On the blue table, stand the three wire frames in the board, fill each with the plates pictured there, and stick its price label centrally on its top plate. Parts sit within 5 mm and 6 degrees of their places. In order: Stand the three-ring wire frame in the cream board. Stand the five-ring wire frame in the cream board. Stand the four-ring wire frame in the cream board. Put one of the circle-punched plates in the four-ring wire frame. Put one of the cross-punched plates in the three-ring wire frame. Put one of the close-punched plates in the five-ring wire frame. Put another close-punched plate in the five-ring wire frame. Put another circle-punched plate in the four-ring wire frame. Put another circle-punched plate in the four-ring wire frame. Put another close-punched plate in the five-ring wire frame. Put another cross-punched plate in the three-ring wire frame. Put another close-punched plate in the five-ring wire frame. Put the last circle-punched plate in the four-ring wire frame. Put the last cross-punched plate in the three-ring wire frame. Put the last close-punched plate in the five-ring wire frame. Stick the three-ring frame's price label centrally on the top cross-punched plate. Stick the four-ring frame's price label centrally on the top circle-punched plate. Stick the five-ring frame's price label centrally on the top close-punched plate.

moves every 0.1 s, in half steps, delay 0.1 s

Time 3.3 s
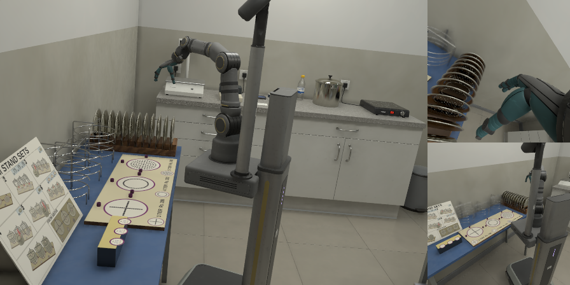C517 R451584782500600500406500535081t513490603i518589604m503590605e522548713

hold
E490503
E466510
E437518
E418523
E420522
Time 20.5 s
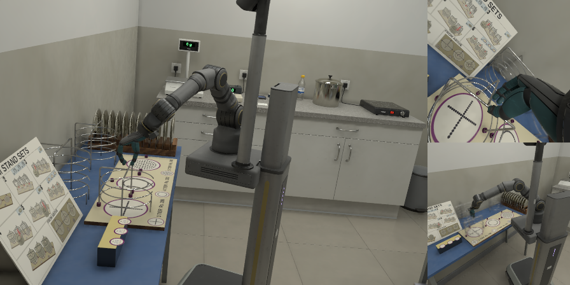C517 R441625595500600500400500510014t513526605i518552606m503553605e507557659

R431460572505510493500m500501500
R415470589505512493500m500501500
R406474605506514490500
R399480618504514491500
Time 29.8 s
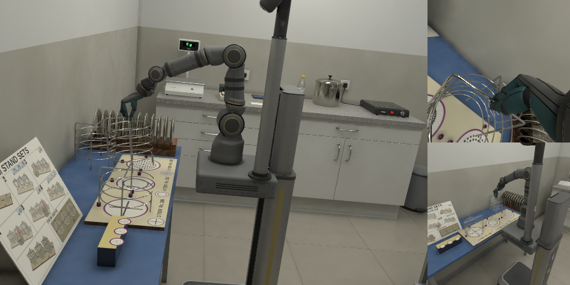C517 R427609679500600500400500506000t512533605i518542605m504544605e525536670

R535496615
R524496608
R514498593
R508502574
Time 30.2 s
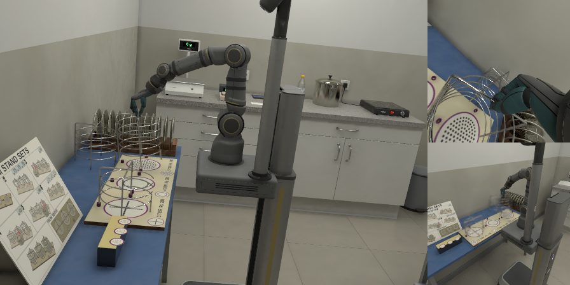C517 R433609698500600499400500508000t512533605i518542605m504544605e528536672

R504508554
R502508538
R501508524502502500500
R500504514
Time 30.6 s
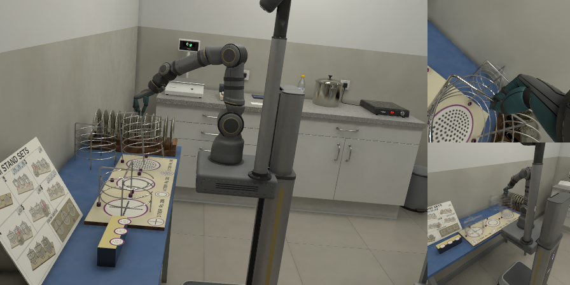C517 R433610706500600500400500508000t512533605i518542605m504544605e525536673

hold
hold
hold
hold
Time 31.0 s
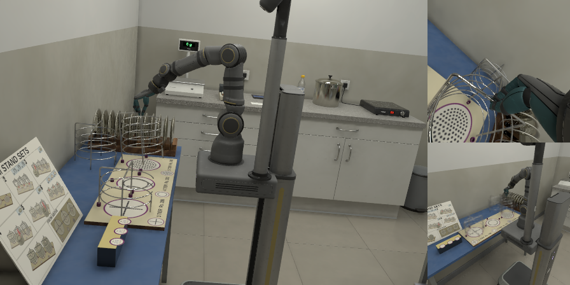C517 R434610708500600500400500509000t513533605i518542605m504544605e524536673

hold
hold
R498498498
hold
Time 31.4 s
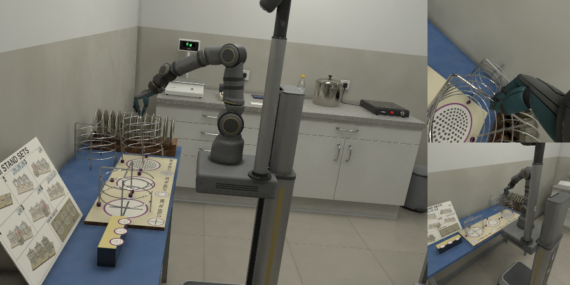C517 R434610708500600500400500509000t513533605i518542605m504544605e524536673

hold
hold
hold
R500500500498504500500
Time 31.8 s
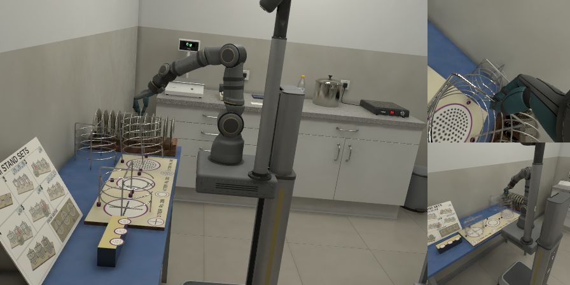C517 R433610707500600500400500508000t513534605i518542605m504544605e524536673

R498500502498508500500
R498502502500510500500
R498502502500510500500
R498502502500510500500
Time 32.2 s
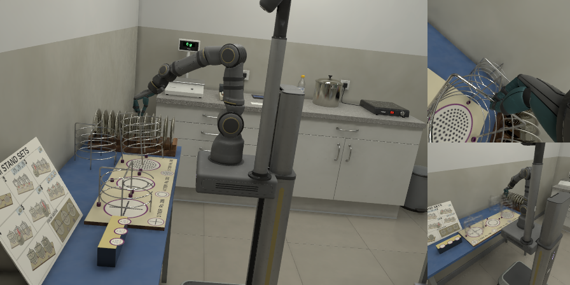C517 R433611708500600500401500512000t513534605i518542605m504544605e524536673

R498502502500510500500
R498504502500508500500
R500508500
R500510500
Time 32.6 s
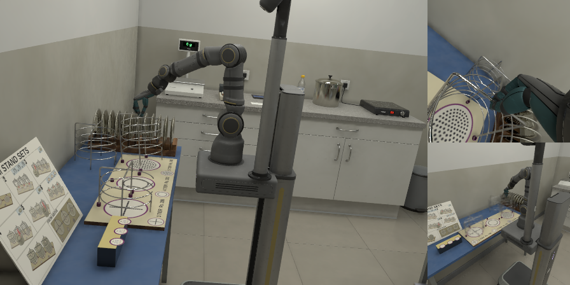C517 R433612708500600500402500517000t513534605i518542606m504544605e524536673

R500512500
hold
R500506500
hold
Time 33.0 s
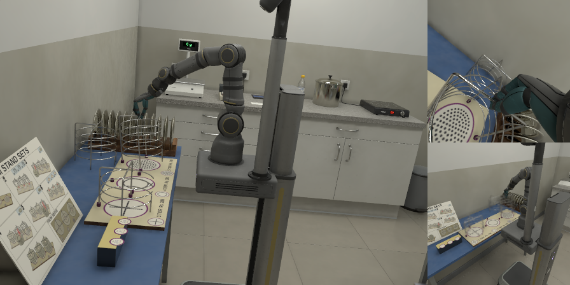C517 R433614708500600500402500518000t513534605i518542606m504544605e523536673

hold
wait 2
R502500502
R504504502
R512508499
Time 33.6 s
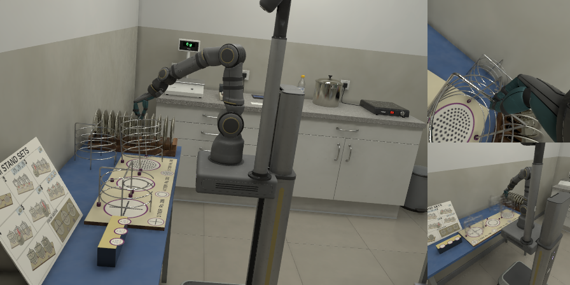C517 R433614708500600500402500518000t513534605i518542606m504544605e523536673

R518510498
R524510497
R526510497
R524510497
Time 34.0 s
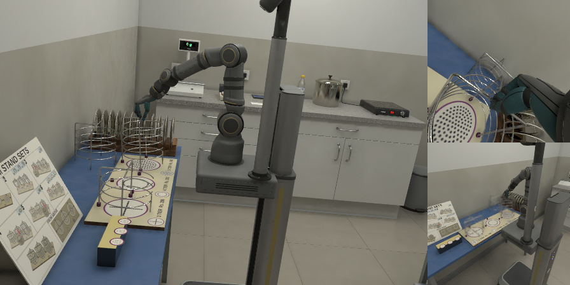C517 R436616707500600500402500518000t513534605i518542606m504544605e525536673

R520510498
hold
hold
R500502502
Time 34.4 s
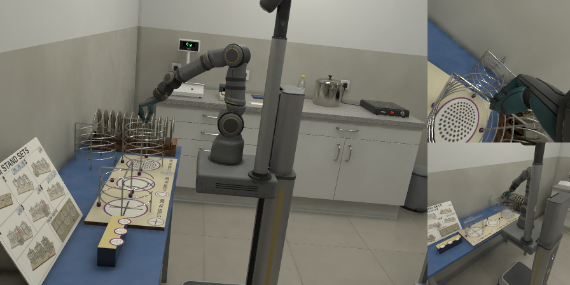C517 R439618707500600500402500518000t513534605i518542606m504544605e528536673

Rt501508497i500495498
hold
hold
R500502500t501504499i499498499
Rt500501500i500501500
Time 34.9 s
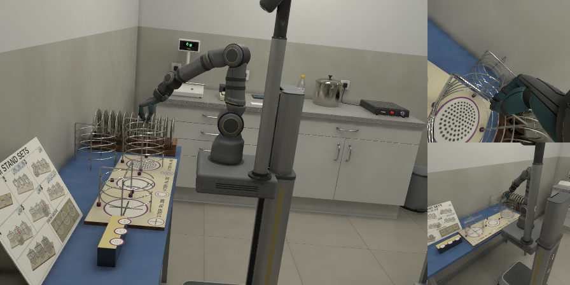C517 R439618707500600500402500518000t512533605i518541605m504544604e528536673

Rt501500500i500502501m500501500
Rt501499500i500503501m500502500
Rt501498500i500504501m500503500
Rt500497499i500504500m500504500
R498500502t500493499i500514500m500508500
Rt500495500i500515500m500508501
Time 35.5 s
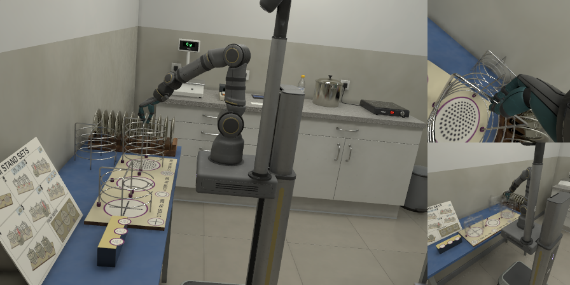C517 R440618707500600500402500518003t512530604i518544606m504547604e528536673

Ri500517498m500505501
Ri500509497
hold
Ri499501499
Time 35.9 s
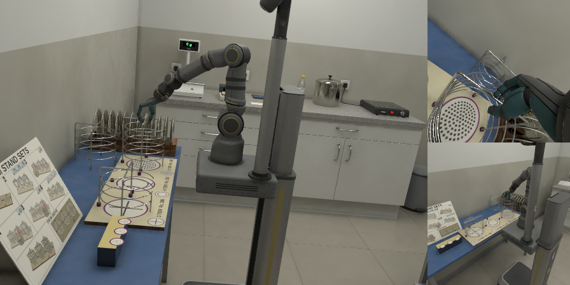C517 R440618707500600500402500518018t512526605i518559604m503554605e528536673

Ri499499500
Ri499498501
R498496500i500497501
R498494502i500497501
R498486502i500497501
R498476502i499497501
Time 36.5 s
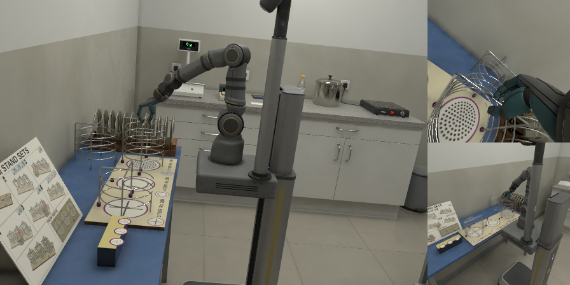C517 R440618707500600500402500518017t513526605i518556604m504554605e528536673

R498462500
R500446500i499498501
R476442505502498498500
R437454513501494494500i500499500m500499500
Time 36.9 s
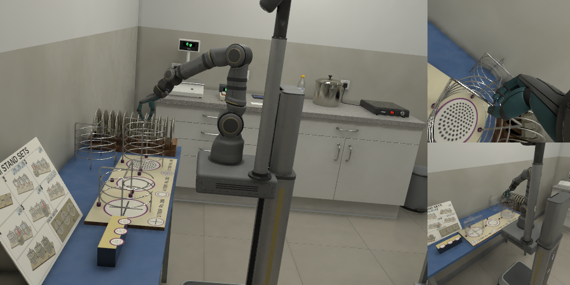C517 R439613707500600500402500518015t513526605i517553605m504554605e530536672

R388474521503492490500
R350496525505490489500
R328518525507490491500i501501500
R318538524506488497500
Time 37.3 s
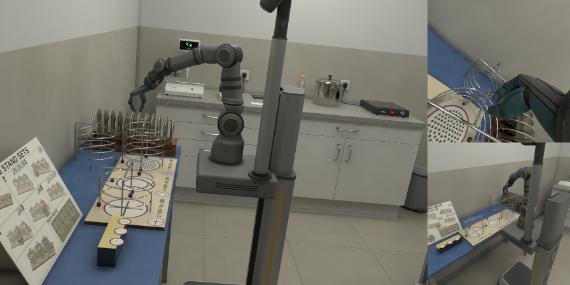C517 R426607710504600501401504514014t513526605i517552605m504553605e517537673

R319554522502488504500
R331562521497488508500
R357562518495490511500
R387552517493492511500
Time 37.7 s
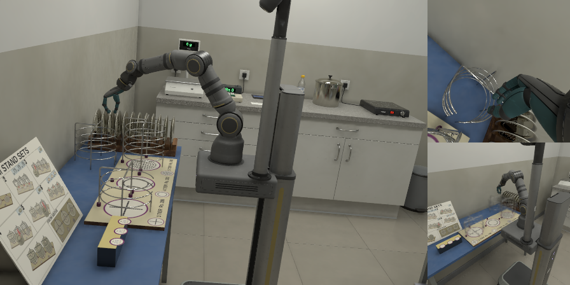C517 R398613713506600503400505508015t513526605i518553606m504553605e489550676

R425538512495496511500
R459520509
R482508504
hold
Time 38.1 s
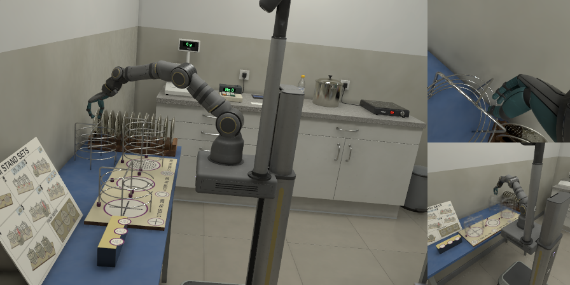C517 R383621715501600500400501505015t513526605i518553606m504553605e478562682

hold
hold
R510498485
R519498472
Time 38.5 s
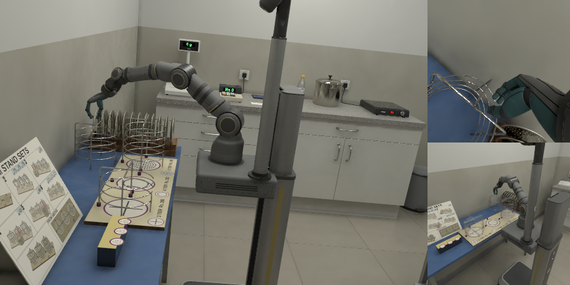C517 R382621715500600500400500505015t513526605i518553606m504553605e478563682

R524498461
R522502465
R515516476
R509530489
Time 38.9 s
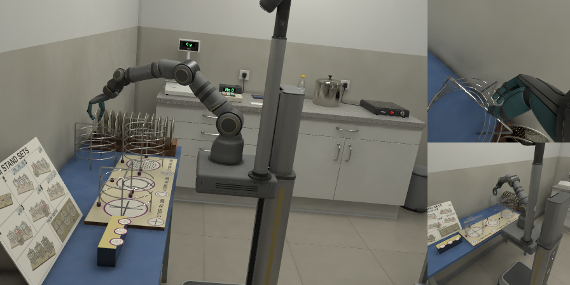C517 R385621710500600501400500505015t513526605i518553606m504553605e481558679

R504538496
R500538500t500504500i500496500m500497500
R500532500t500506500i500494500m500495500
R500524502t500506500i500494500m500495500
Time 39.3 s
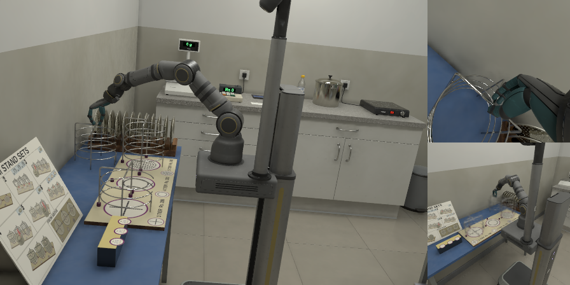C517 R386627709500600500400500505011t513527605i518551606m504551605e481558679

R500516502t500506500i500493500m500495500
R500510502t500506500i500493500m500495500
Rm500494500
R500502500t500504498i499496498m500499499
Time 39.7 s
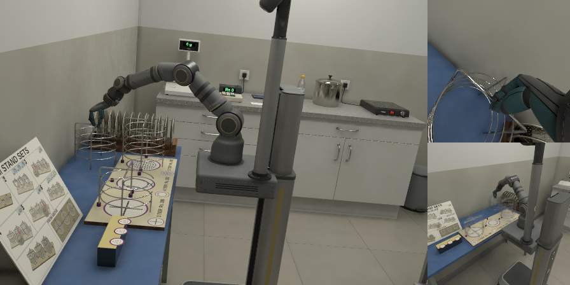C517 R386629709500600500400500505000t513533605i518544606m504545606e480558679

Rt501507497i499495498m500500499
Rt501505498i499497499m500502500
R500500500498498500500i500498499
Ri500499499m500501500
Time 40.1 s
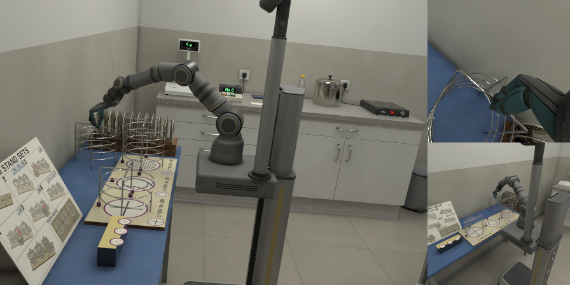C517 R386630709500600500400500505000t512533605i518542605m504545605e480559679

hold
R500498500500500500500
R496496500
R490490501
R484486500
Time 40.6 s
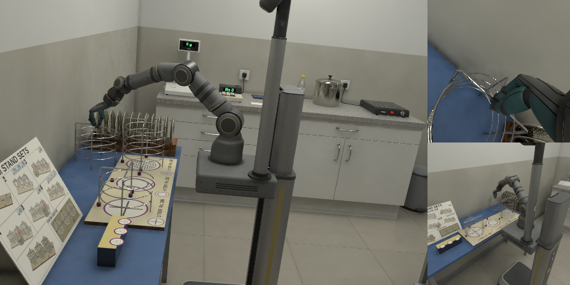C517 R386630709500600500400500504000t512533605i518542605m504545605e480559680

R480482500
R482482500t501507498
R488484499i499498499m500499500
R496488500t502508498
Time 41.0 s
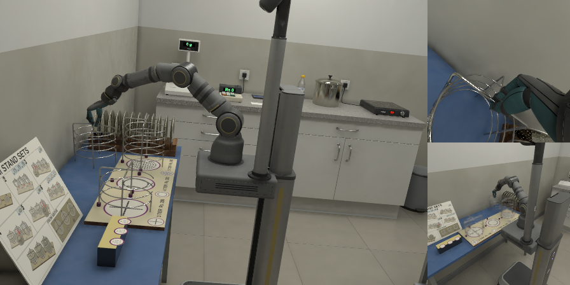C517 R383628709500600500400500504000t512533605i518542605m504545605e479561680

R500488500t502507498
R502488502
R500488502
R499482494
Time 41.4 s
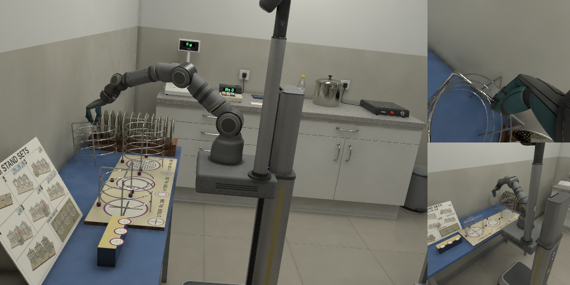C517 R383626709500600500400500504000t511533605i517542605m504544605e478561680

R500470482
R504458463
R506450447e516474462
R509456422
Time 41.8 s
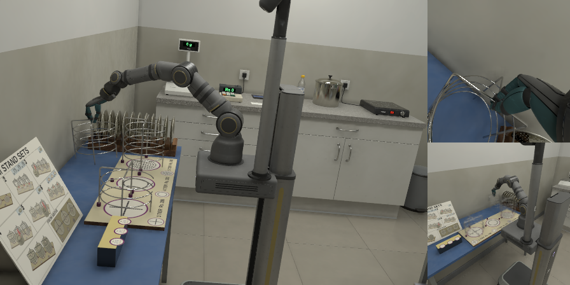C517 R383623707500600500400500504000t511533605i517542605m504544605e479559678

R515468396500502500500
R526484372
R539490361500504500500
R561494358500504498500
